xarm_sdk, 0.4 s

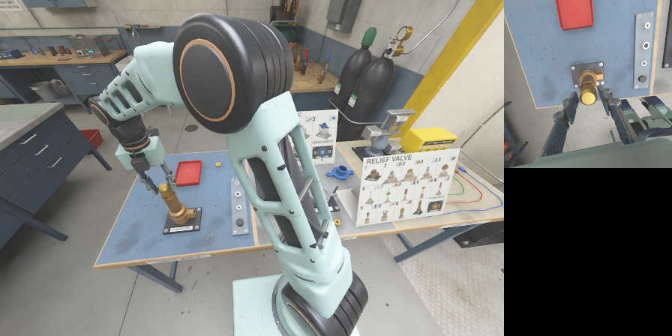R 384 384 1121, 0 0 -100, 14 -99 0, 47. Base. Camera 0 126 1576, 69 -8 -72, -11 -99 0
arm.set_servo_cartesian([384.3, 384.1, 1121.3, -179.8, 0.2, 7.9])
arm.set_gripper_position(289)
base.move(0.0, 0.0, 0.0)

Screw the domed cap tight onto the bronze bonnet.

arm.set_servo_cartesian([384.5, 383.9, 1121.2, -179.8, 0.2, 7.6])
arm.set_gripper_position(141)
base.move(0.2, 0.1, 0.0)
